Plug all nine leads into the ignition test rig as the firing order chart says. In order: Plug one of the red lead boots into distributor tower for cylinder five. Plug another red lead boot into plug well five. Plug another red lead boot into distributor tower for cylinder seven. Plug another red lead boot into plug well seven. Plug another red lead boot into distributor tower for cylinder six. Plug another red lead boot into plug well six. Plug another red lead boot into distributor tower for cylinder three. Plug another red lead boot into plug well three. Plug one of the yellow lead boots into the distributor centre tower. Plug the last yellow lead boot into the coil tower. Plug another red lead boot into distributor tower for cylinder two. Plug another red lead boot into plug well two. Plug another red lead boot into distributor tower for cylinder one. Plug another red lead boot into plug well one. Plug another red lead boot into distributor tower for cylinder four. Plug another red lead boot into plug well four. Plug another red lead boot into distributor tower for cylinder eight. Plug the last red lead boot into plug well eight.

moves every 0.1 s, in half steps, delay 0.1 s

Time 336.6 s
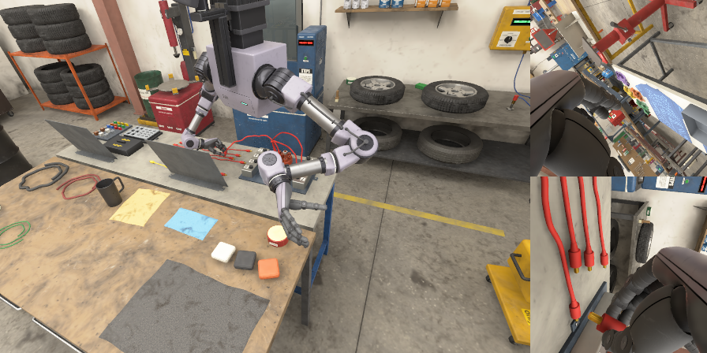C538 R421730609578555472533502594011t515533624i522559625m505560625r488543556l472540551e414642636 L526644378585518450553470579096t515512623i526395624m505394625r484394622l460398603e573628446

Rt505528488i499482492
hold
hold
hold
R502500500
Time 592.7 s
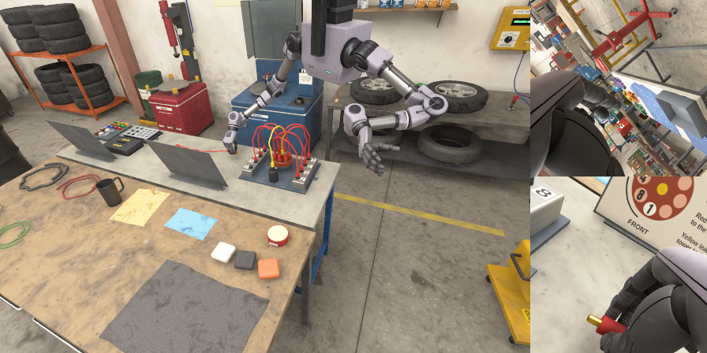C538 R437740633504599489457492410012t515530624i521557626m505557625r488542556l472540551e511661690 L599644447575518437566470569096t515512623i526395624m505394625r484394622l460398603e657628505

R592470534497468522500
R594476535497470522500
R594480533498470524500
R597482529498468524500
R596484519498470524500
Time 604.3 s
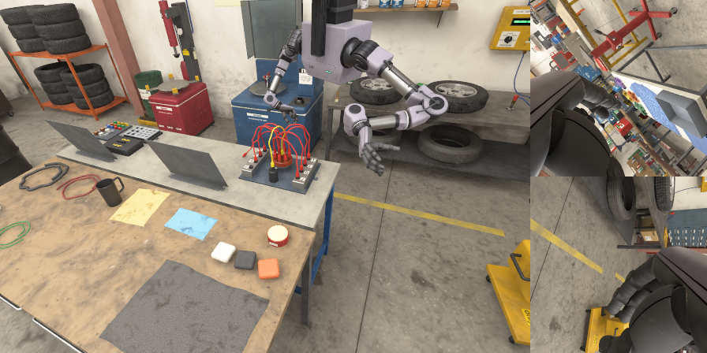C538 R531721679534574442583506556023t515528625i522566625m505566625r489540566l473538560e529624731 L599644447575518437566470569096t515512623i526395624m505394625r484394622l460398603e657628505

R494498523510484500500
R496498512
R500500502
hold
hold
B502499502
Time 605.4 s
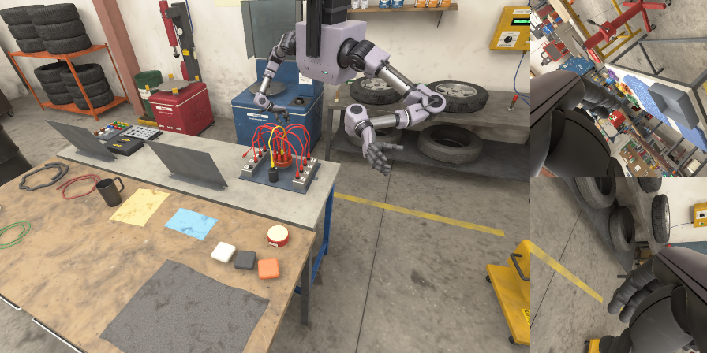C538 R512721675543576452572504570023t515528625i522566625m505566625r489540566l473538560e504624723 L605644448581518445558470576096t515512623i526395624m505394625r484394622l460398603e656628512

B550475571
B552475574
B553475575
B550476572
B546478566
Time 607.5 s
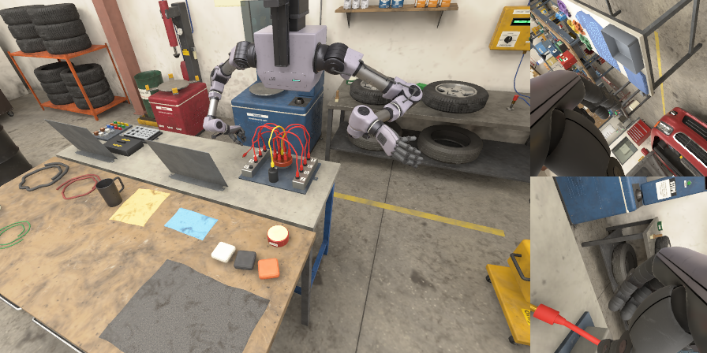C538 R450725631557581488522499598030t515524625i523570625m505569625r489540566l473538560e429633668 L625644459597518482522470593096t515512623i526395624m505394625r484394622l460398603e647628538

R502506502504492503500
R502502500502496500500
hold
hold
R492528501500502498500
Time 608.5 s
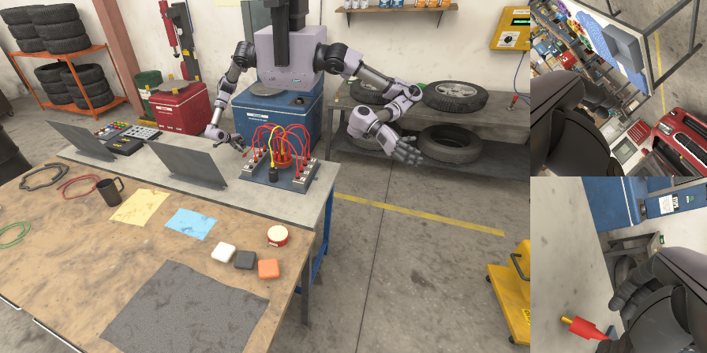C538 R447742632560580491518497598031t515524625i523570625m505569625r489540566l473538560e438648661 L625644459597518482522470593096t515512623i526395624m505394625r484394622l460398603e647628538

R510532500
R508522499
R504512499
hold
hold
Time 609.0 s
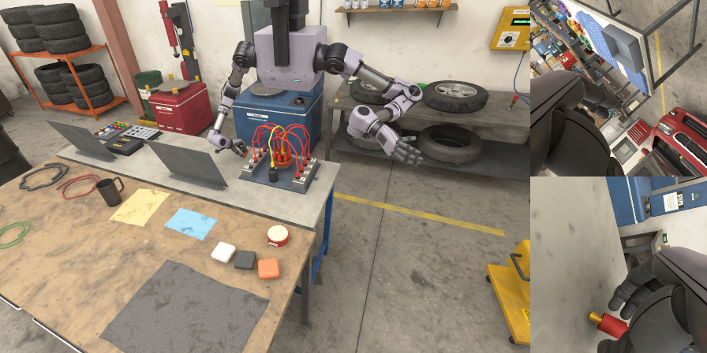C538 R449748632559580492518497598031t515524625i523570625m505569625r489540566l473538560e441651658 L625644459597518482522470593096t515512623i526395624m505394625r484394622l460398603e647628538

hold
R500500500t500504500i500499500m500498500
Rt500507500i500496500m500495500
Rm500495500
Rt500506500i500496500m500495500
Rt500505500i500496500m500495500
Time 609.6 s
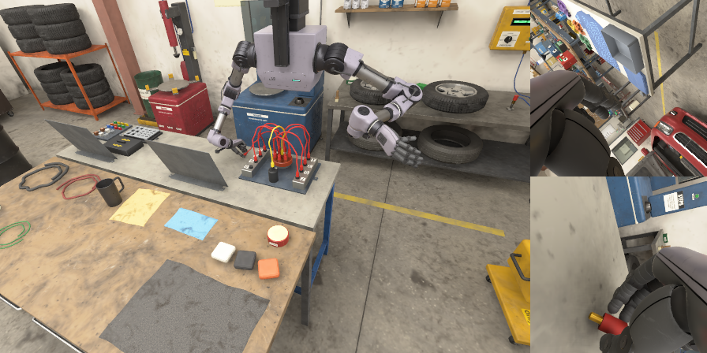C538 R449748632559580492518497598019t515531625i522566625m505564625r489540566l473538560e441651658 L625644459597518482522470593096t515512623i526395624m505394625r484394622l460398603e647628538

Rt500505500i500496500m500495500
Rt500500499i500496500m500500499
Rt500500499i500495500m500500499
Rt501510497i500498499m500495498
Rt502523493i499493497m500489496r500500497l500500498
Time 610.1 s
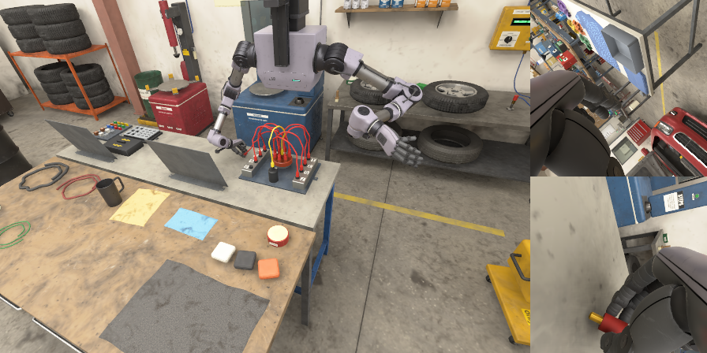C538 R449748632559580492518497598015t515532624i522561626m505562625r489540566l473538560e441651658 L625644459597518482522470593096t515512623i526395624m505394625r484394622l460398603e647628538

Rt504533487i499487495m500485494
Rt504533485i499484494m500483492r500500497l500500497
Rt504531486r500500497
Ri499483494l500500498
Rr500500497l500500498
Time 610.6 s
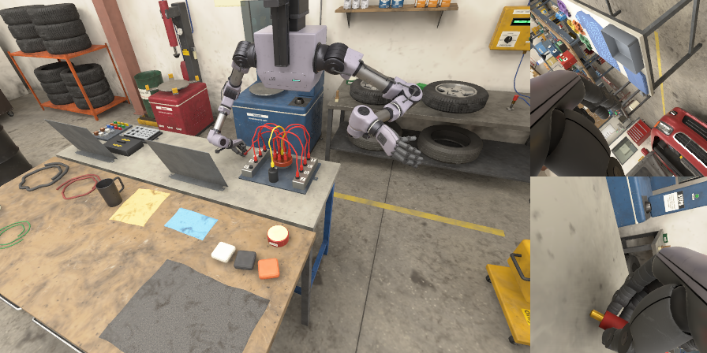C538 R449748632559580492518497598012t515535624i522562625m505561625r489540561l473538556e441651658 L625644459597518482522470593096t515512623i526395624m505394625r484394622l460398603e647628538

Rr500501497l500500498
hold
R500496500r500501497l500501498
R500480500
R498460500
R501438494499504496500r500501499l500501498
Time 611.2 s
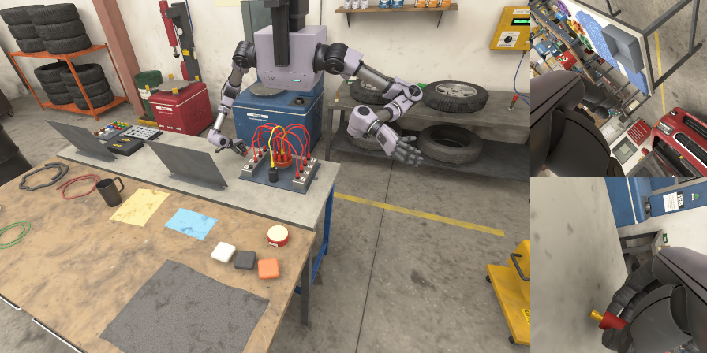C538 R449746632559580492518497598012t515535624i522562625m505561625r488542556l473539553e439648661 L625644459597518482522470593096t515512623i526395624m505394625r484394622l460398603e647628538

R506422487496510489500
R514416476491516482500
R519418470486518476500
R522424465484522473500
R520428463484522471500
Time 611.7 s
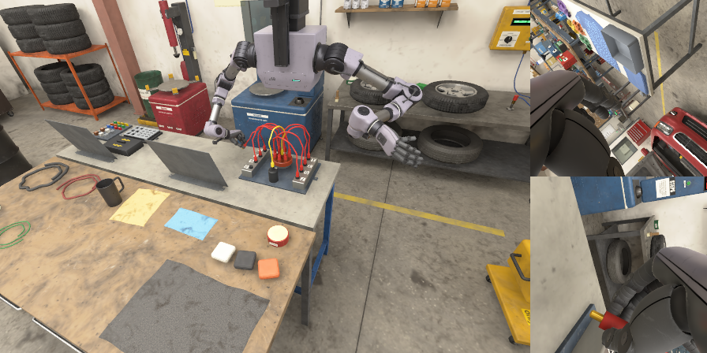C538 R452725626567571479529501596012t515535624i522562625m505561625r488543556l472540551e429635667 L625644459597518482522470593096t515512623i526395624m505394625r484394622l460398603e647628538

R520434463486524472500
R520438465486524472500
R520436465484522471500
R520436463484522471500
R520438463484524473500
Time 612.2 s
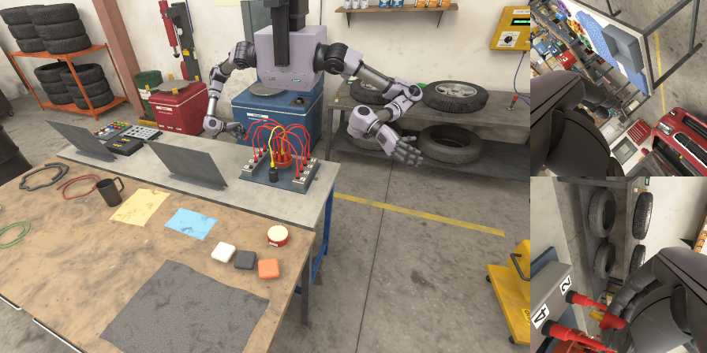C538 R458707616575550457548503588012t515535624i522562625m505561625r488543556l472540551e424626669 L625644459597518482522470593096t515512623i526395624m505394625r484394622l460398603e647628538

R518442462486524474500
R514446462486526476500
R510460459485526478500
R497500453486522484500
R480540442489518490500
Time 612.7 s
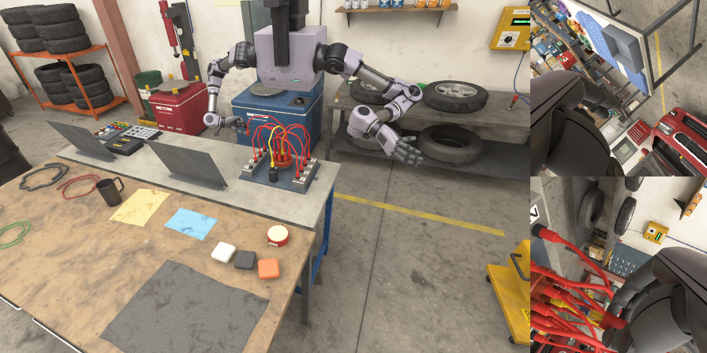C538 R461693605572528436566501575012t515535624i522562625m505561625r488543556l472540551e426626671 L625644459597518482522470593096t515512623i526395624m505394625r484394622l460398603e647628538

R473568435
R473580437
R484590447
R496594461
R517588466
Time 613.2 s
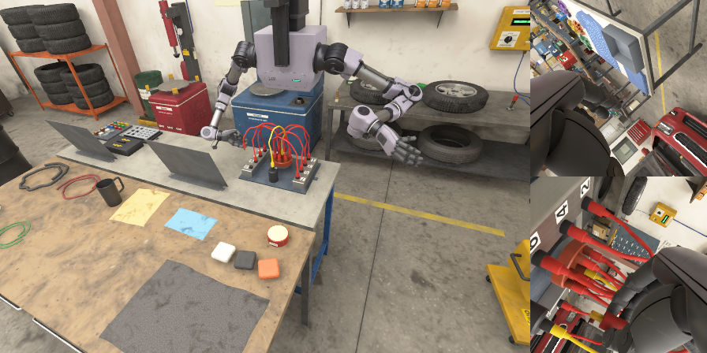C538 R455712590569523431571502571012t514535624i522562625m505562625r488543556l472540551e440653655 L625644459597518482522470593096t515512623i526395624m505394625r484394622l460398603e647628538

R531570466m500482491l500501500
R535546469
R528524474
R517510484
hold
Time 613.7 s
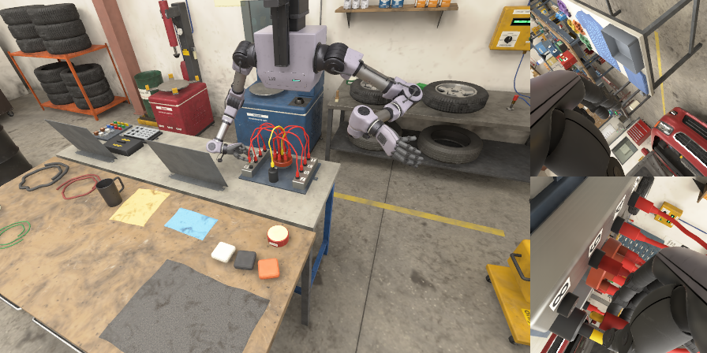C538 R462726582569523431570502571012t514535624i522562625m505562625r488543556l472541551e447662646 L625644459597518482522470593096t515512623i526395624m505394625r484394622l460398603e647628538

hold
R498500500
hold
hold
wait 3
R500506502505500497500
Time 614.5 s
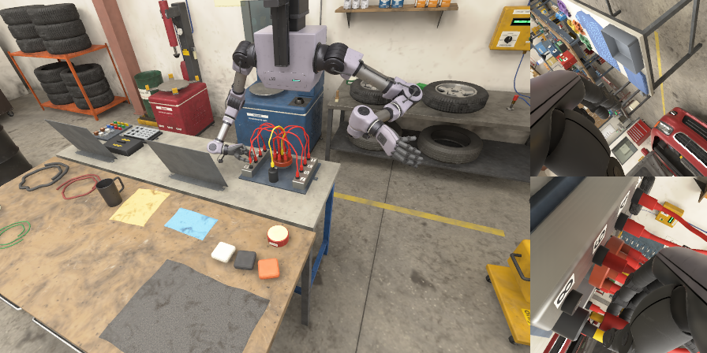C538 R463726582569524431570502571012t514535624i522561625m505562625r488543556l472541551e447662646 L625644459597518482522470593096t515512623i526395624m505394625r484394622l460398603e647628538

R500514502507500493500
R500516500
R502516500t506531486
R500516502
R500516500
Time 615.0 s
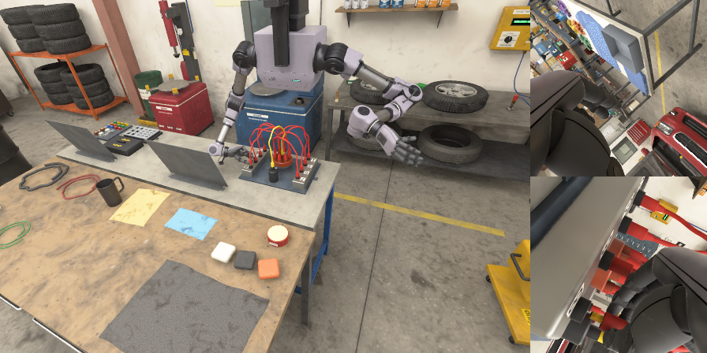C538 R463730582569524432570498571012t514535624i522561625m505561625r488543556l472541551e447664642 L625644459597518482522470593096t515512623i526395624m505394625r484394622l460398603e647628538

hold
R500504500
hold
hold
hold
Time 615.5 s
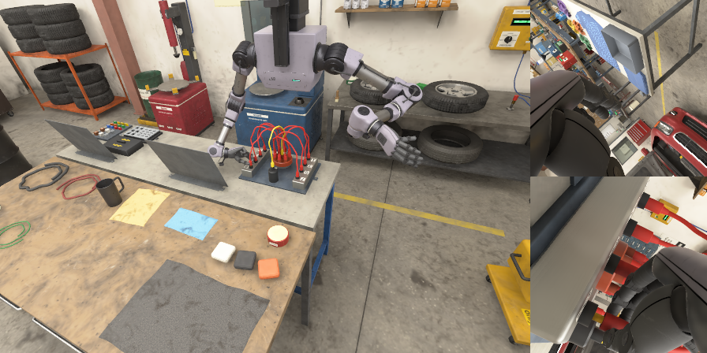C538 R463731582569523432570498571012t514535624i522561625m505562625r488543556l472541551e447665641 L625644459597518482522470593096t515512623i526395624m505394625r484394622l460398603e647628538

R500506500
R498510498
R498512498
R496512497t507530486m500481490
R496512497
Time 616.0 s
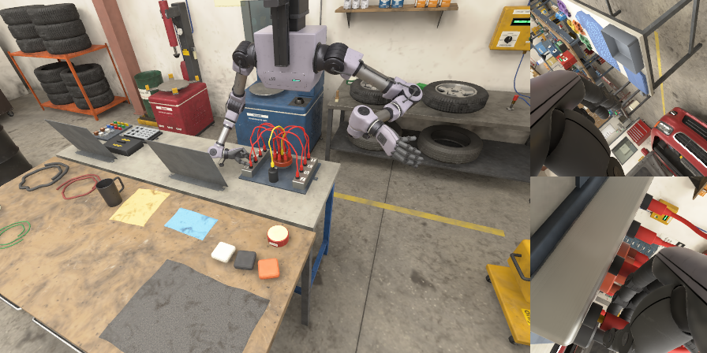C538 R463732582570523432570498571012t514535624i522562625m505562625r488543556l472541551e447665639 L625644459597518482522470593096t515512623i526395624m505394625r484394622l460398603e647628538

R497514495
R497514495
R495512495t505532485i499485494m500483492
hold
hold
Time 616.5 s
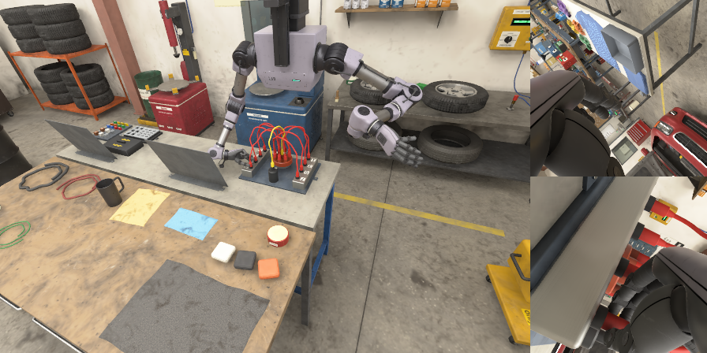C538 R462734582570523432570497571012t513536624i522563625m505563626r488543556l472541551e447666637 L625644459597518482522470593096t515512623i526395624m505394625r484394622l460398603e647628538

R498502498
R502496500
R502494500
hold
hold
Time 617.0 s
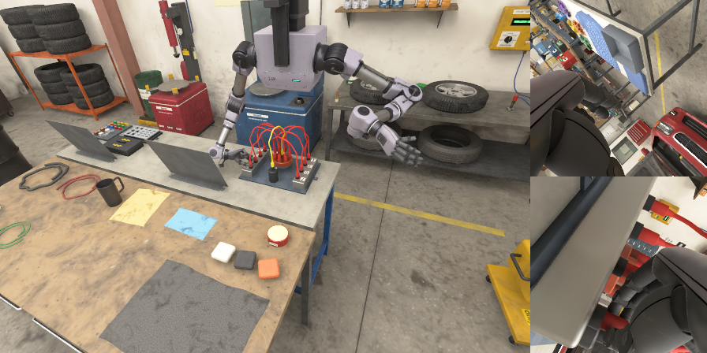C538 R463733582569524432570498571012t514536624i522562625m505562626r488543556l472541551e447666639 L625644459597518482522470593096t515512623i526395624m505394625r484394622l460398603e647628538

R500500500
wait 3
R500500500
Rt504531485m500483492
hold
hold
Rt503530486i499486495m500484493
Rt501515495i499493498m500492497
Rt501500500i500499500m500499500
Rt500499500i500501500m500501500
hold
Rt500500499i500501500m500501500
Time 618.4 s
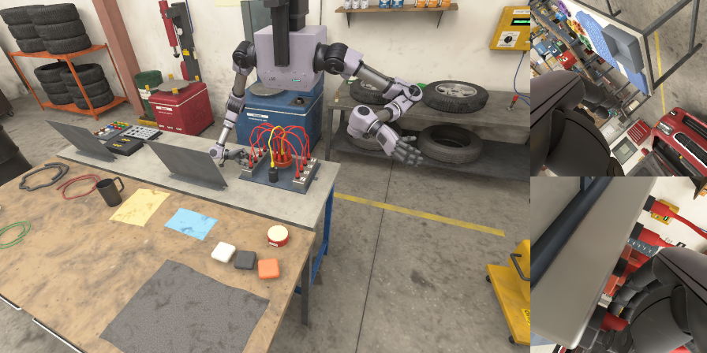C538 R463733582569524432570498571016t514533624i522564625m505564626r488543556l472541551e447665639 L625644459597518482522470593096t515512623i526395624m505394625r484394622l460398603e647628538

Rt500499500i500501500m500501500
Rt500495500i501505500m500505500r500500501l500500501
Rt501490500i501508500m500507499r500499505l500499504
Rt501492500i501506500m500504499r500497506l501497506
Rt501496500i500502500r500498507l501498506
Ri500499500m500499500r500499505
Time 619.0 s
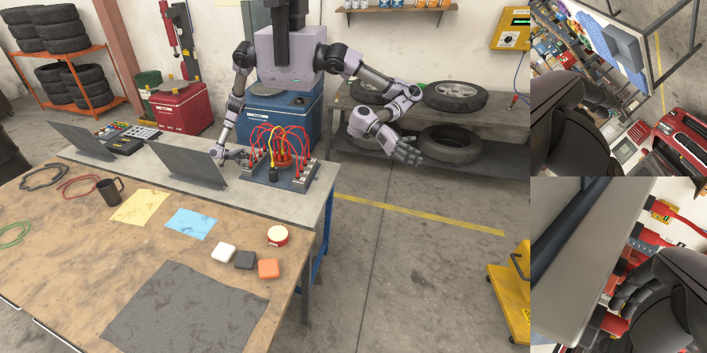C538 R463733582569524432570498571032t515524624i523572625m505570625r489540561l473538556e447665639 L625644459597518482522470593096t515512623i526395624m505394625r484394622l460398603e647628538

Ri500498500l500500502
R493494507r500500502
R483484520
R466478535l500500501
R452478547
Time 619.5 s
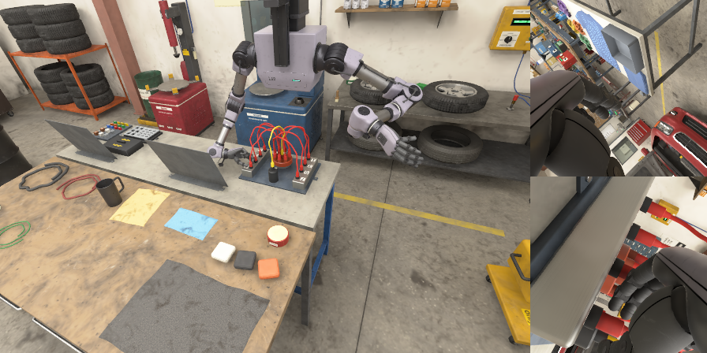C538 R460731584569524432570498571031t515524624i523570625m505569625r489540566l473538559e445663642 L625644459597518482522470593096t515512623i526395624m505394625r484394622l460398603e647628538

R448464551
R452442547
R459424540
R467412533
R473412528
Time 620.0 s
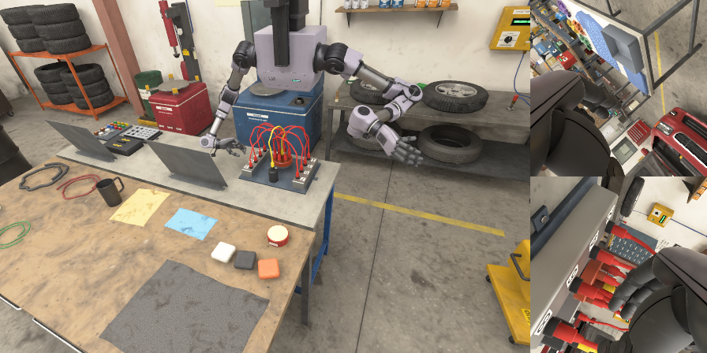C538 R448718596569524432570498571031t515524624i523570625m505569625r489540566l473538560e435650656 L625644459597518482522470593096t515512623i526395624m505394625r484394622l460398603e647628538

R480418523
R486432514
R491448509
R495468503
hold
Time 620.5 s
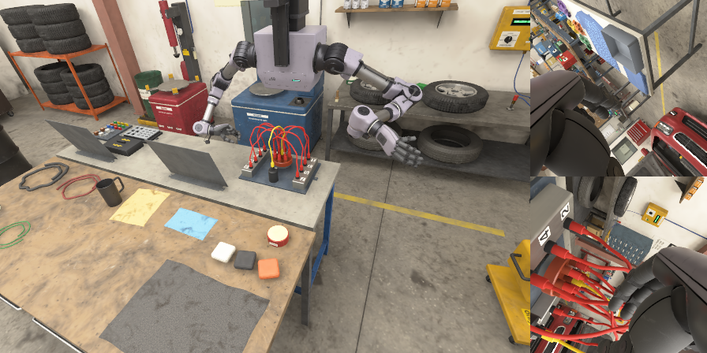C538 R444700600569524432570498571031t515524624i523570625m505569625r489540566l473538560e425634664 L625644459597518482522470593096t515512623i526395624m505394625r484394622l460398603e647628538

hold
hold
hold
hold
hold
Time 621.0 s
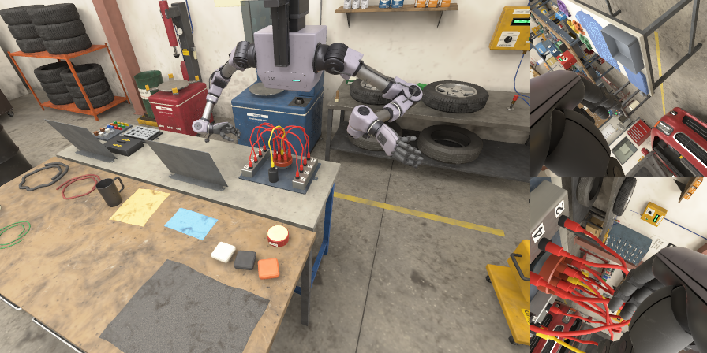C538 R444699600569524432570498571031t515524624i523570625m505569625r489540566l473538560e425634664 L625644459597518482522470593096t515512623i526395624m505394625r484394622l460398603e647628538

hold
hold
hold
hold
hold
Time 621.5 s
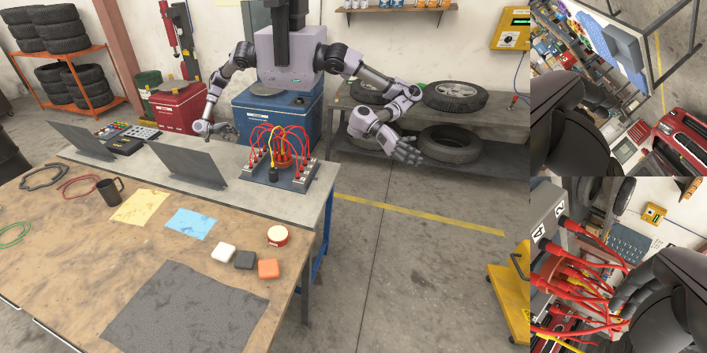C538 R444699600569524432570498571031t515524624i523570625m505569625r489540566l473538560e425634664 L625644459597518482522470593096t515512623i526395624m505394625r484394622l460398603e647628538

done
